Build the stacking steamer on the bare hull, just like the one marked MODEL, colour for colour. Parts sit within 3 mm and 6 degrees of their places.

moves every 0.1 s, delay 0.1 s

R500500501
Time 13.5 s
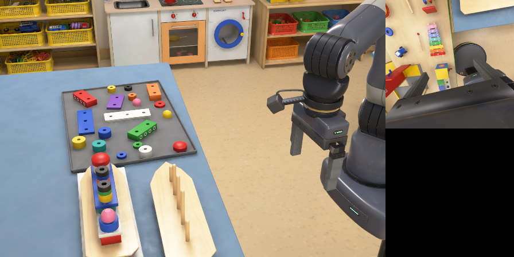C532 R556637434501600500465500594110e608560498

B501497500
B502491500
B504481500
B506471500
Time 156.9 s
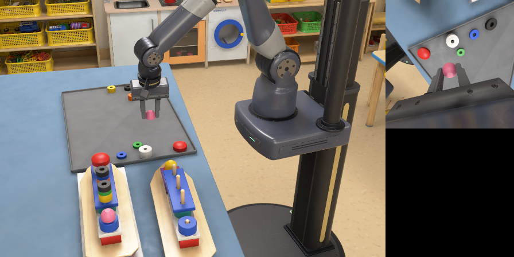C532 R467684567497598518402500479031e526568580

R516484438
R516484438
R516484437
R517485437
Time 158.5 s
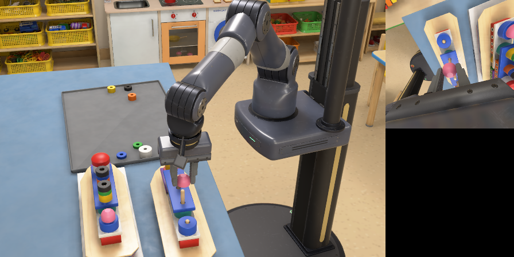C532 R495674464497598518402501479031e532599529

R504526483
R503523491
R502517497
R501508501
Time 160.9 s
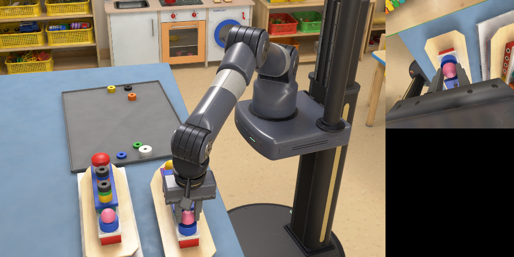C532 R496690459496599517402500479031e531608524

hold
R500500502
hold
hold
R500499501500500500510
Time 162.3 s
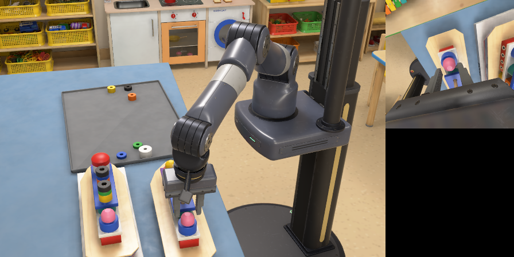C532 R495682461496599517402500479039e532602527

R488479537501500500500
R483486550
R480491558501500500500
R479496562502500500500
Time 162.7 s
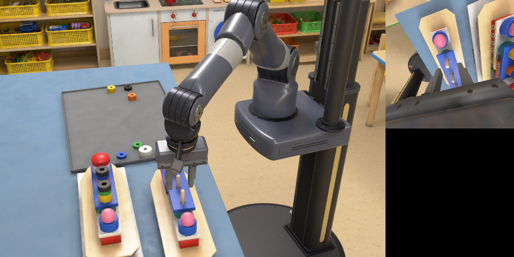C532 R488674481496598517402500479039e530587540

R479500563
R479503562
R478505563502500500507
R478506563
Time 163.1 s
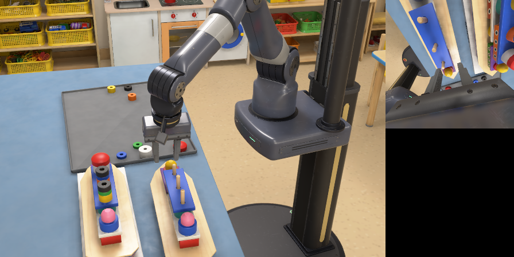C532 R479675505496598519402500479039e528577554

R478506563502500501500
R478505563502500501500
R479505562502500501500
R479506562502500501500
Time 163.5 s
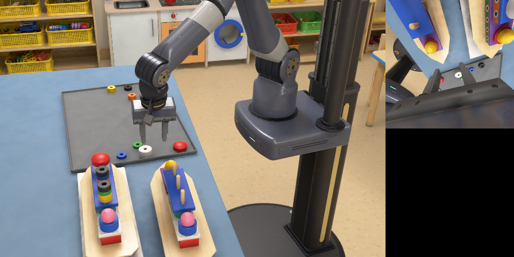C532 R469678532496598521402500479046e525573567

R479506562502500501500
R478505562502500501500
R478506562503500500500
R479506562
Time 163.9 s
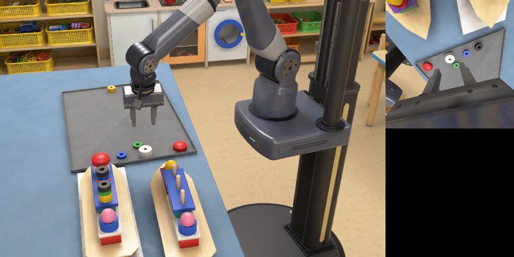C532 R459681562495597524402500479046e521571577

R478506563502500501500
R478506563502500501500
R478506563503500501500
R478506563
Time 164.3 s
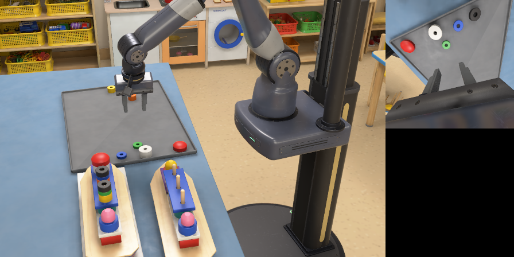C532 R450683586495596526402500479046e515573588

R479506562502500501500
R478506562502500501500
R478506562503500501500
R478506561
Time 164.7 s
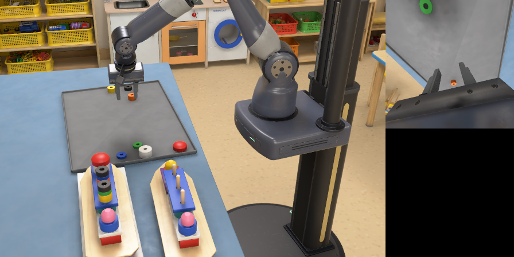C532 R440686613494596529402500479046e508577599

R479506561502500500500
R479505562502500500500
R478506563502500501500
R478507561502500501500
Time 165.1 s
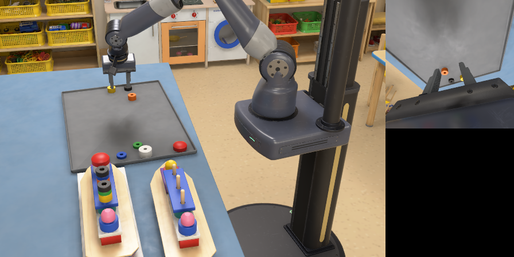C532 R431689640494595531402501479046e501585611

R478508560
R479510560502500501500
R481514556
R483518547
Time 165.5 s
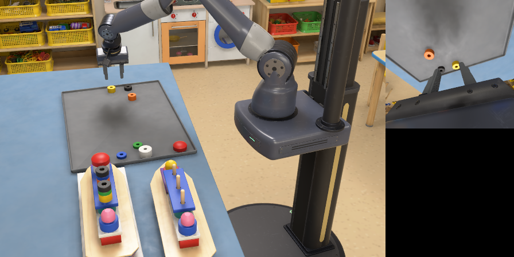C532 R420695669493594533402500479046e493598624

R487520534
R492518519
R497515508
R499508502
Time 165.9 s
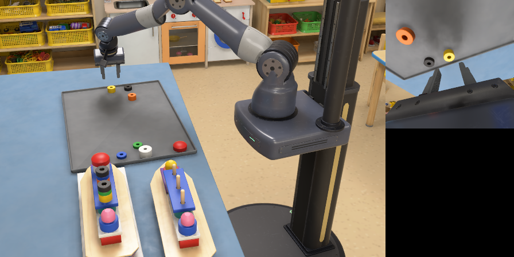C532 R416702679493594533402500479046e489608630

hold
hold
hold
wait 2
R501499497
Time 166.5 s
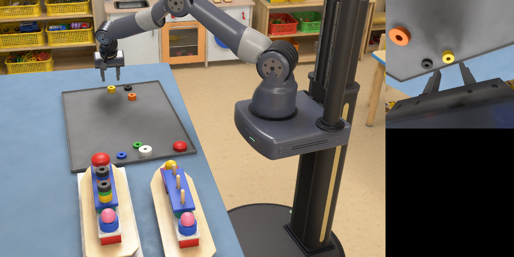C532 R416704680493594533402500479046e489609631

hold
hold
hold
R501506500
R500514500
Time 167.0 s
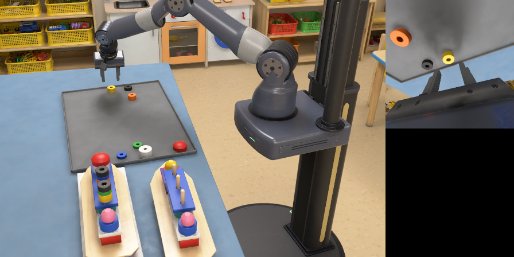C532 R416705679493594533402500479046e489609630

R500520500
R500520499
R501516499
R501510500
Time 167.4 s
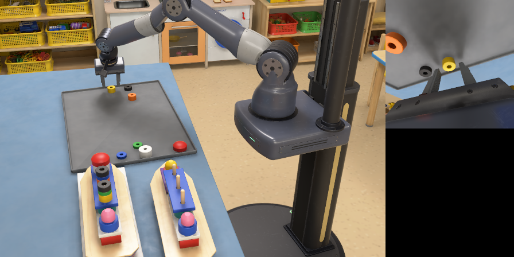C532 R416712679493594533402500479046e487614631

R501504500
hold
hold
hold
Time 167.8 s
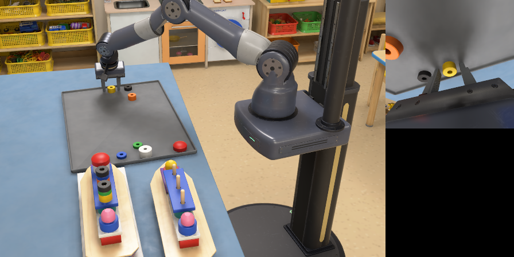C532 R416714679493594533402500479046e486615631

R501499500501500500474
hold
R501499499500500500500
hold
R501499500
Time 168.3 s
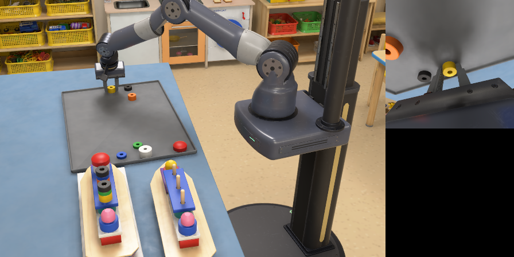C532 R416714679493594534402500479031e486615631

hold
R501494500
R501485499
R504477490
R509473476
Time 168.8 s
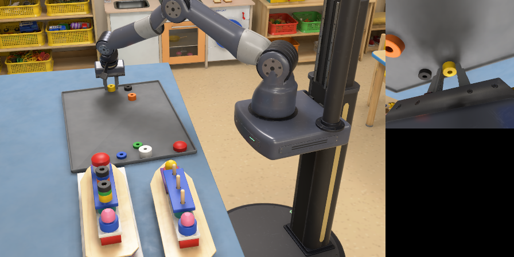C532 R416710679493594534402500479031e488610630

R515475460
R520479448
R522483440
R523485438
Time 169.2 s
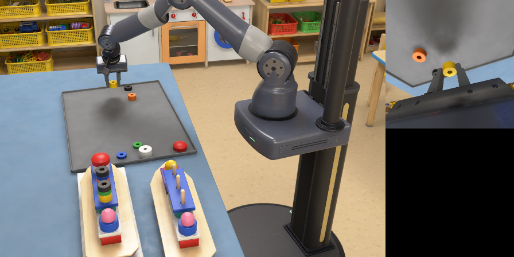C532 R423701660493594534402500479031e494594618

R524486437
R523487439
R523488438
R523488437
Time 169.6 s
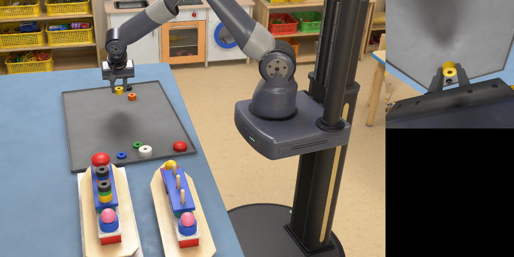C532 R433695633493594534402500479031e502583604

R523488439
R523487439
R523487437499500500500
R523487437
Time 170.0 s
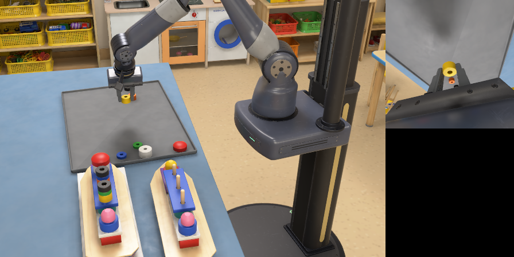C532 R443690606493594534402500479031e510576591

R523488438
R523488438
R522487439
R522487438
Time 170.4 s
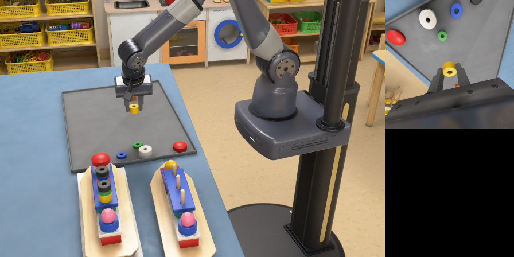C532 R453684579492594534402500479031e518572580

R523487437
R523488439
R522488438
R522487438
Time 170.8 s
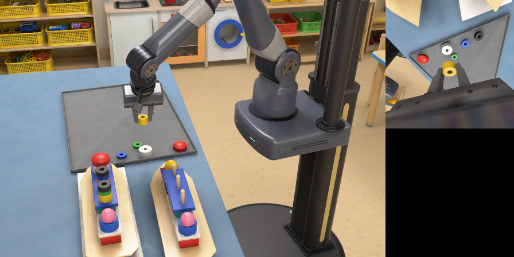C532 R463679553492594534402500479030e524572569

R522487438
R523488438
R523488438
R523487439
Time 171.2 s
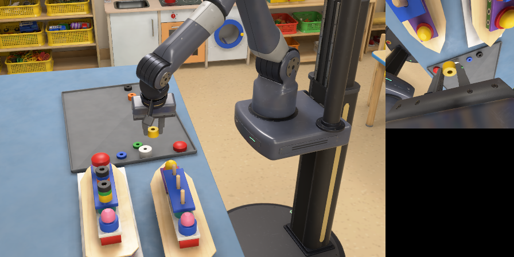C532 R473673525493594534402500479030e528576557

R522487441
R523488439
R523491439499500500500
R522494440
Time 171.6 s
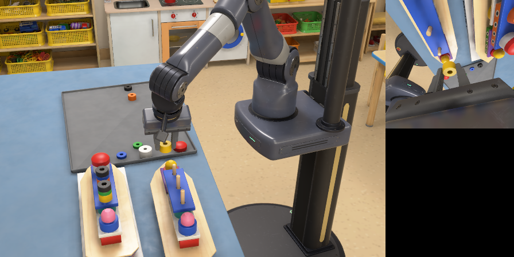C532 R483668499493594534402500479030e531584543

R520499446
R517506456
R512511471
R506514484
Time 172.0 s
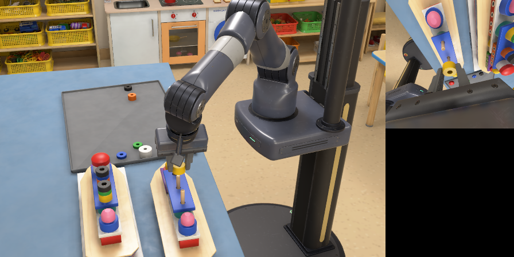C532 R492669477492594534402500479030e532597530

R502511494
hold
hold
hold
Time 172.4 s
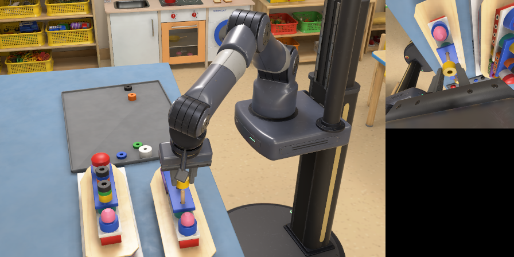C532 R493673474493594534402500479030e532599529

hold
hold
R500499503
R500499504
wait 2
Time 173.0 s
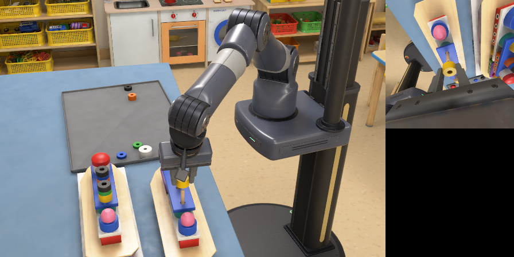C532 R493673474493594534402500479030e532598529

R500501501
R500502501
R500503501
R501505501
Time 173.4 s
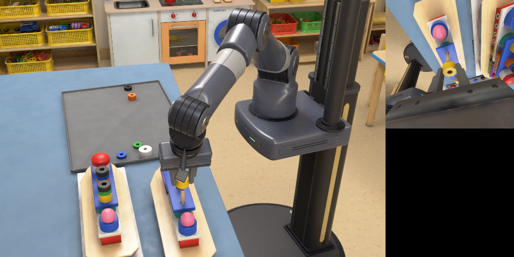C532 R492674474493594534402500479030e532599529

R501506501
R501506501
R500506501
R500506501
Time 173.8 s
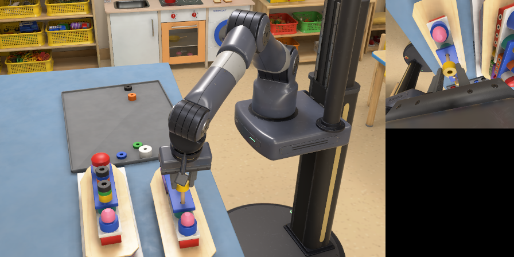C532 R493677474493594534402500479030e532600528

R500508501
R501510502
R501515501
R500518501
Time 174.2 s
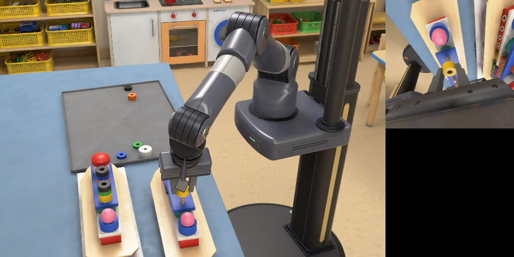C532 R493682474493594534402500479030e531601528

R500515501
R500508501
R500503501
hold
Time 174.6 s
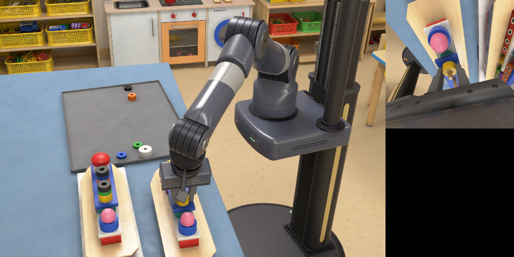C532 R492687474493594534402500479030e531603527

hold
R501500501500500500510
R501500501500500500509
hold
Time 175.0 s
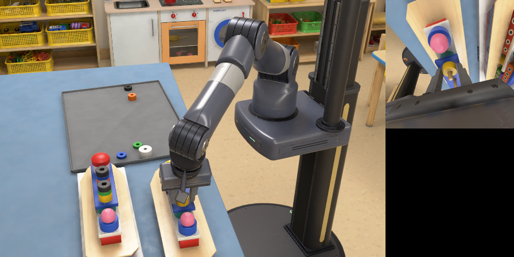C532 R493687474493594534402500479039e531603526

R500499502
R500494502
R500484501
R499475504
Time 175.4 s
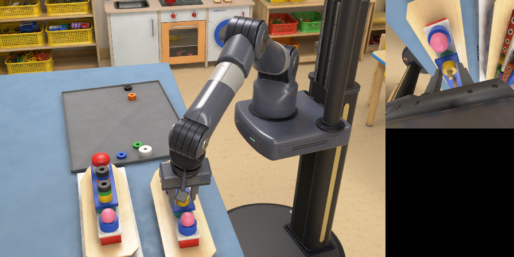C532 R492684474493594534402500479039e531602527

R497472511500501500500
R493474521500502500500
R489480533500502500500
R486488545500503500500
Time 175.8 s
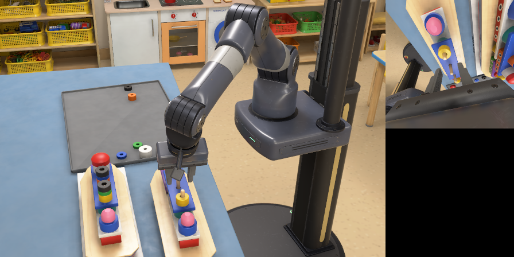C532 R488674485494594534402500482039e531593534

R483495555500504500500
R480501560500504500500
R480505562500505500500
R480508562500505500500
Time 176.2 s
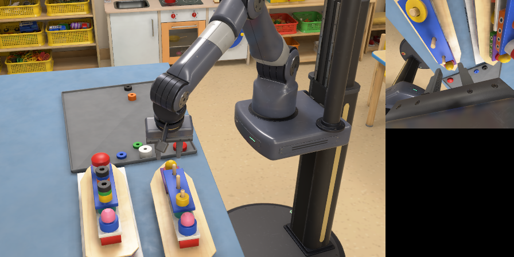C532 R481674507496594534401500487039e528581549

R479510563500506500500
R480513562500506500517
R480515561501506500500
R480516560501505500500
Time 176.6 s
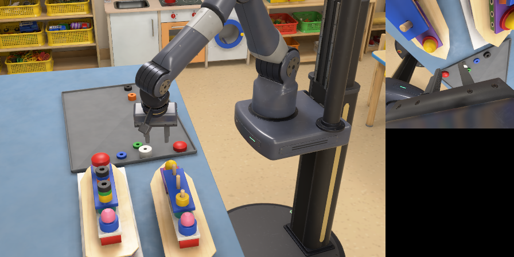C532 R470681537499594534400500497054e523576561

R481519558500505500500
R482523555500504501500
R484526549500503501500
R487529539500503500500
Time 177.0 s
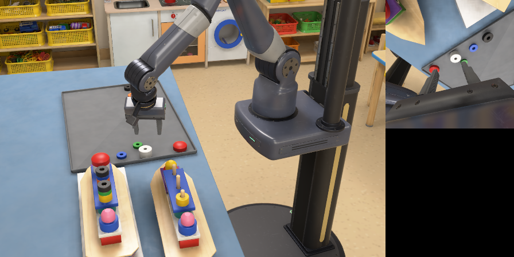C532 R464690557501594534400500503056e516577569

R491531529
R495528519501501500500
R497521509
R499512503
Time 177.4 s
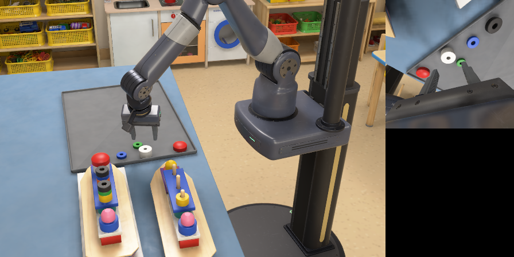C532 R461702566503594534400501505056e508582570

R500504501500500501500
hold
hold
hold
hold
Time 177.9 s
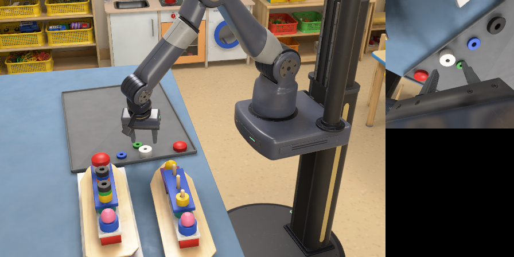C532 R460703566502594535400500505056e508583570

R501500500
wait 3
R501506501
R501514501
R501520501
R501521501
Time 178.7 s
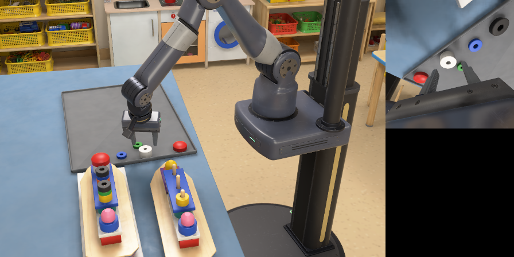C532 R461709566502594535400500505056e505586569

R501517501
R501510501
R500504500
hold
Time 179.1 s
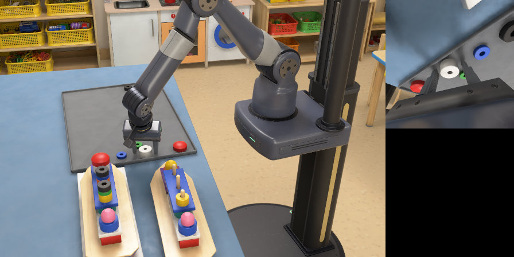C532 R461714566502594535400500505056e503589567

R501499501
hold
R500499501500500500474
hold
